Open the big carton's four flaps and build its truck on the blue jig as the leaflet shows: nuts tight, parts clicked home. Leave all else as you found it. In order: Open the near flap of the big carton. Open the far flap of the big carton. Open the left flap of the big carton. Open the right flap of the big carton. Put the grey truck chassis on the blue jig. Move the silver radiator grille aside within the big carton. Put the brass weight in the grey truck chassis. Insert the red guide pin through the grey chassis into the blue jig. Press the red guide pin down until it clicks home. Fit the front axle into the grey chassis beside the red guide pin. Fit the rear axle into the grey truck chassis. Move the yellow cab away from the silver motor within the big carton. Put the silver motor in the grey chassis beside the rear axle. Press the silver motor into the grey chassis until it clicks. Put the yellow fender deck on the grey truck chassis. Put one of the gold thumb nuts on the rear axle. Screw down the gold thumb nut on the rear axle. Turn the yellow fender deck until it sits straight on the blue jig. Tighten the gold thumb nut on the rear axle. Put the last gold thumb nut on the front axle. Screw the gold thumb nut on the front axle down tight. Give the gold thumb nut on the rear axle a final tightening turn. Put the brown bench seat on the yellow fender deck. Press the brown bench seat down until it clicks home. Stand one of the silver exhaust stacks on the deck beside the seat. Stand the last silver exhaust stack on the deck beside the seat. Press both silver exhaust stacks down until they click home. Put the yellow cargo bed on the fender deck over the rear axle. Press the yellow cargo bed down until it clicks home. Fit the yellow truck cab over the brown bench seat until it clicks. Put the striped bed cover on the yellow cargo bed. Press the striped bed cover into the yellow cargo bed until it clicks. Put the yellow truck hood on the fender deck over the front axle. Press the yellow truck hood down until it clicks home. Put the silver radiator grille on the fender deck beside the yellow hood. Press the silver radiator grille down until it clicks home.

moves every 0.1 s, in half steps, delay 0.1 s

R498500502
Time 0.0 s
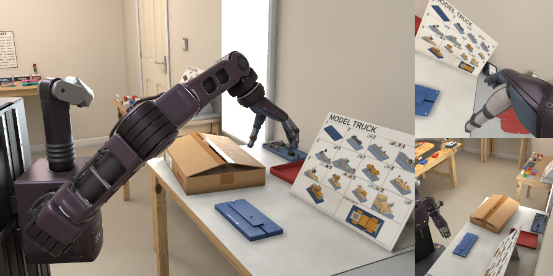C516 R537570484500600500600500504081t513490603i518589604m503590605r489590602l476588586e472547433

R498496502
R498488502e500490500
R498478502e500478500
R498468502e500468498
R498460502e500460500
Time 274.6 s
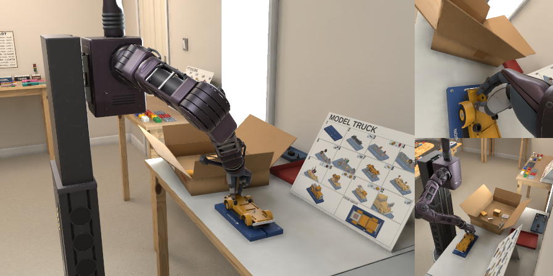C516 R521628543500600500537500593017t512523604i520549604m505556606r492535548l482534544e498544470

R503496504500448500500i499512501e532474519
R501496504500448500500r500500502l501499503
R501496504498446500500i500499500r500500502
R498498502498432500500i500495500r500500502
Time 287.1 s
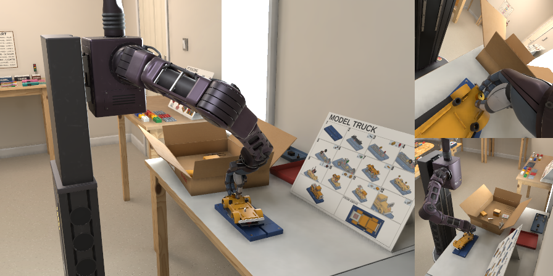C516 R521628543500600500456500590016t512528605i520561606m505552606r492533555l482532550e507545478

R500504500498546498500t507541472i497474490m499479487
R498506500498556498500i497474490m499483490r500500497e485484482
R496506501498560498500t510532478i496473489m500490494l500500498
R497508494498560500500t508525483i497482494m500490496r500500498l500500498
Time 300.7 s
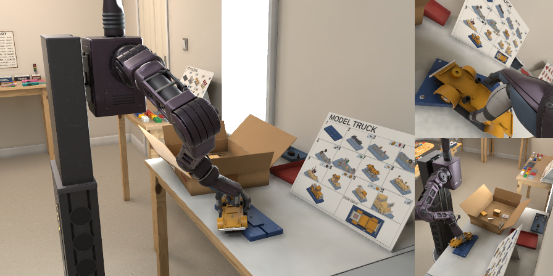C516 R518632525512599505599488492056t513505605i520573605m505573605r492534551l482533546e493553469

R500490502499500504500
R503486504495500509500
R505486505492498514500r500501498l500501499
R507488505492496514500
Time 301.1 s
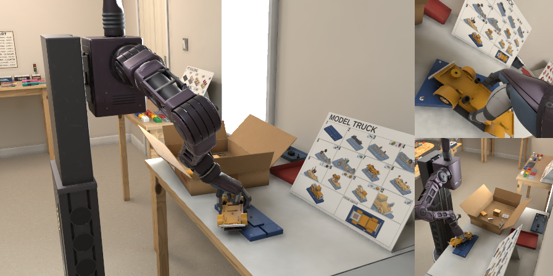C516 R518630525508600503599493492056t513504605i520573605m505573605r492534549l482533544e493551469

R509490505494492511500
R511490504497488507500
R513494504498482502500r499501499l500501499
R515496503500480500500
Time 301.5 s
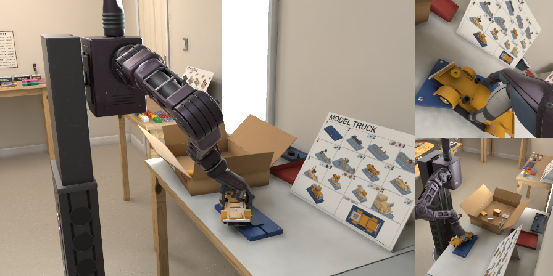C516 R520628525501600500600499499056t513504605i520573605m505573605r492535548l482534543e494549469

R514498502500478500500
R515498503500478500500
R515498503500478500500
R515498505500478500500
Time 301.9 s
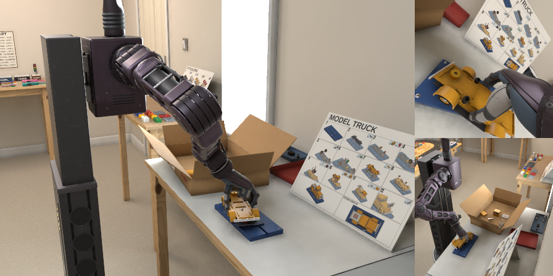C516 R523629526501600499599499515056t513504605i520573605m505573605r491535547l482535543e493546467

R515498505500480500500
R515498505500480498500
R513498506500478498500
R513498506500480500500
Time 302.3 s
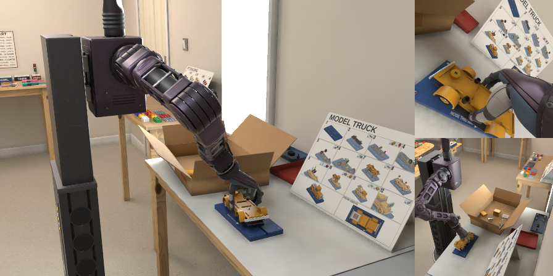C516 R526629527501600499595499530056t513504605i520573605m505573605r491535547l482535543e493544467

R513498506500482500500
R507498505500488500500
R503498504
hold
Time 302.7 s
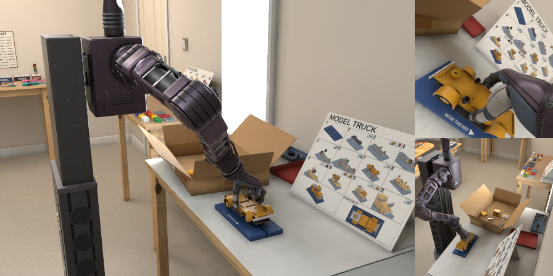C516 R528629527501600499591499541056t513504605i520573605m505573605r491535547l482535543e493543466

hold
hold
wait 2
R498500500502500502500
R498500500505500503500
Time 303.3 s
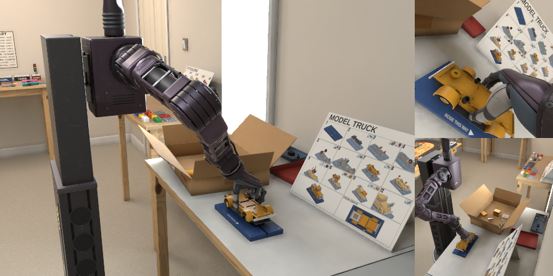C516 R528629527501600500591499540056t512504605i520573605m505573605r491535547l482535543e493543466

R498502500
R498502500502500502500
R498504500502500502500
R500502500502500502500
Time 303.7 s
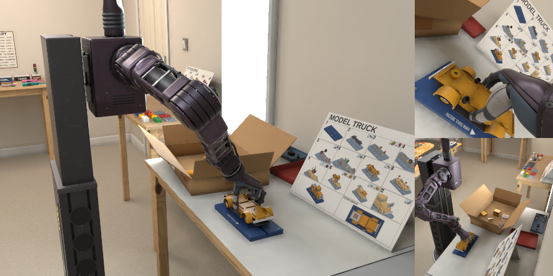C516 R528629527499600502591500540056t512504605i520573605m505573605r491535547l482535543e493543466

R498502502
R498500502
hold
hold
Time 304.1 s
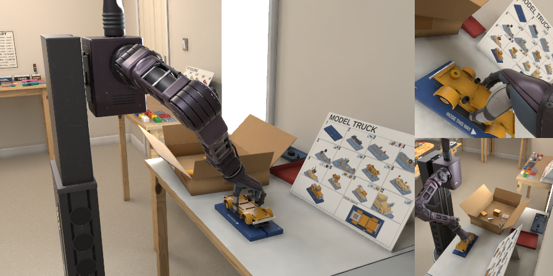C516 R528630527499600503591500540056t512504605i520573605m505573605r491535547l482535543e493543466

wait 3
R500502502502500502500
R500504502
R500504502502500502500
R498504502
hold
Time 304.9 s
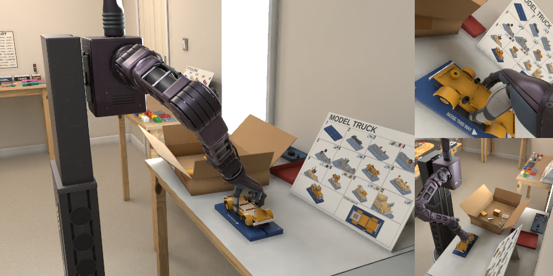C516 R528631527498600504592500540056t512504605i520573605m505573605r491535547l482535543e493543466

hold
R500500500
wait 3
R500502502t501512500i500494500m499494500
Rt499500500i500499500m500499500
Rt500498500i500502500m500502500
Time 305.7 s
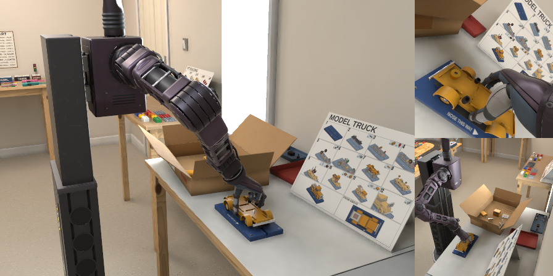C516 R528631527498600505591500540057t512503605i520573605m505573605r491535547l482535543e493544466

Rt500496500i500504500m500504500
Rt500496500i500505500m500505500
hold
Rt500499500i500504500m500504500r500499502l500499501
Rt500501500r500498502
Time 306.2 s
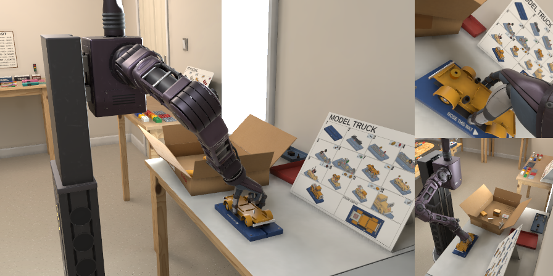C516 R528632527498600505591500540066t512499605i520578605m505578605r491535547l482535543e493544467

Rt500501500r500499505l500498504
hold
Rt500499500r500500503
Rr500500502
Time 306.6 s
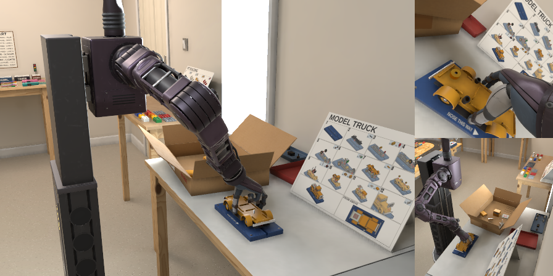C516 R528632527498600505591500540068t512500605i520580605m505580605r491534551l481533546e493544467

R498492502r500500502l501500501
R498478502l501500501
R500470502r500500502l501500501
R498470500r500500502l500500501
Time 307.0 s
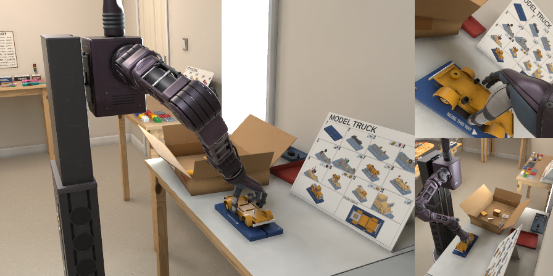C516 R528630527498600505591500540069t512498605i520580605m505580605r491534553l482533547e493543466

R498478500l500500501
R500488502l500500501
Rl500500501
R500498502l500500502
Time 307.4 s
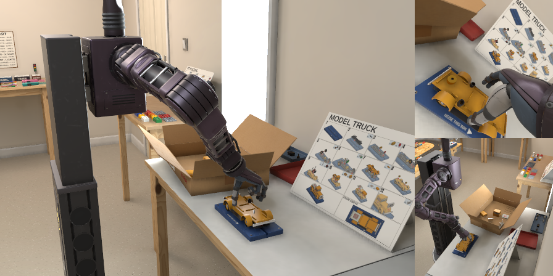C516 R528625527498600505591500540069t512498605i520580605m505580605r491534555l482533549e491540465

hold
hold
R494490513500490500500t501510500i500488500m500488500
R490480524500478498500
R485484531498468498500t500510500i500489500m500488500
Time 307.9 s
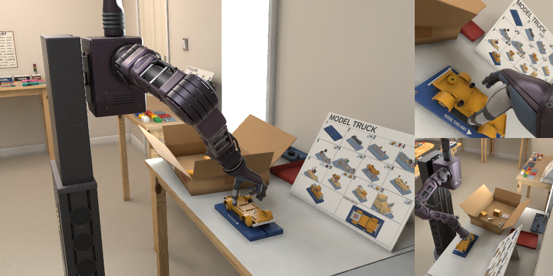C516 R528624528498600505590500543066t512500605i520578605m505578605r491534555l482533550e491539465

R484494535498464498500t500509500i500489500m500488500
R484498537498462498500t500510500i500489500m500489500
R484500537497462496500t500509500i500495500m500495500
R482500538497460496500t500502500i500499500
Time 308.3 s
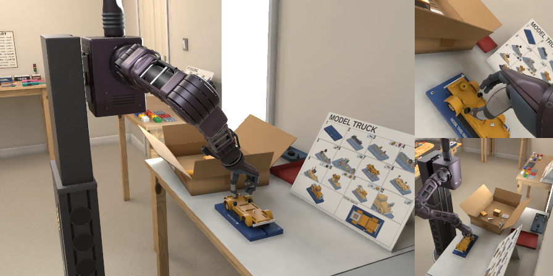C516 R525622534498600503577500563037t513512605i520563606m505562605r491534555l482533550e492540465

R482500538498462498500t500507499i499495499m500495499r500500499l501500499
R484502533498466498500t500504500i500497500m500498500r501500500l501500500
R487504529498470498500t501511498i499494499m500495499r500500499l501500499
R493504517500482498500t500501500i500501500m500501500r500500501l500500501
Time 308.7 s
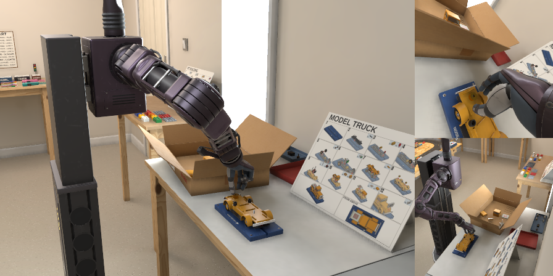C516 R521623541500600500558500582025t513520605i520558605m505557605r492534555l482533550e495543467

Ri500501500l500500501
R498502502m500502501l500500501
hold
Rl500500499
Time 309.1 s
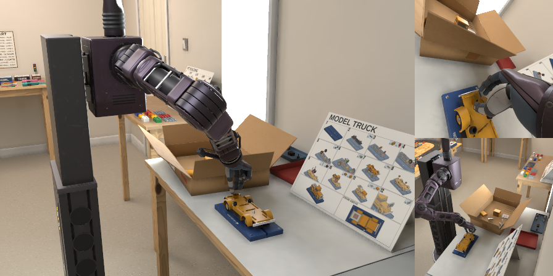C516 R521623543501600500551499586025t513521604i520558605m505558605r492534556l482533551e496544468

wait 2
R498510500
R498518500498498500500
R498524500
R500522500
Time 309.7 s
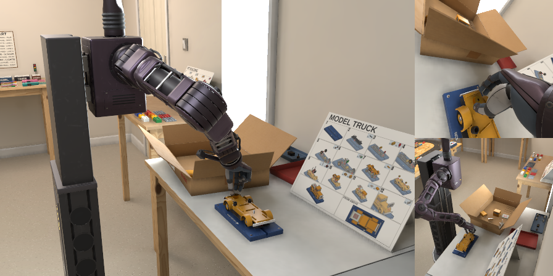C516 R521625543500600500551500586025t513521604i520558605m505559605r492534556l482533550e496545469

hold
hold
R498502500
hold
